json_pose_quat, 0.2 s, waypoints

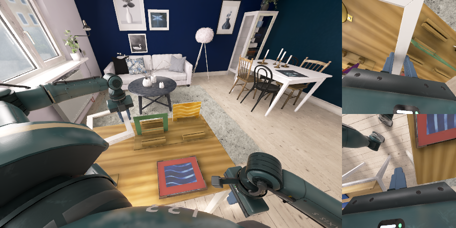R 321 -47 116, -1 1 -100, 71 70 0, 0. L 347 519 186, 2 -1 -100, 89 -45 3, 26. Base. Head 35 38. Camera 100 50 584, 65 45 -61, 57 -82 0
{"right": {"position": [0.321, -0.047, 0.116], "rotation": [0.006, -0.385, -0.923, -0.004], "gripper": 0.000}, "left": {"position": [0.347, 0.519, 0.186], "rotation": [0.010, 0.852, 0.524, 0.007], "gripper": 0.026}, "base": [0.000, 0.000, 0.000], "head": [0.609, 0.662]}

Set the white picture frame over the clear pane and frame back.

{"left": {"position": [0.359, 0.512, 0.224], "rotation": [0.014, 0.808, 0.589, 0.008], "gripper": 0.000}}
